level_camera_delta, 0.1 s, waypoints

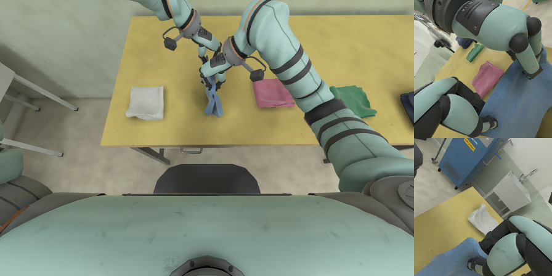R 11 365 288, -2 100 0, -100 -2 0, 0, tips 13 24 103, 17 35 103, 4 35 104. L 11 364 382, 2 100 1, -100 2 0, 0, tips 13 -28 105, 18 -40 105, 3 -39 105. Base. Head 0 63. Camera 1324, 0 95 32, 100 0 0

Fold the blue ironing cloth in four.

R460500500501500515500t503531486i497483488m501492494 L460500500500500519500t504464481i496523486m501511493 B500500500 E500499
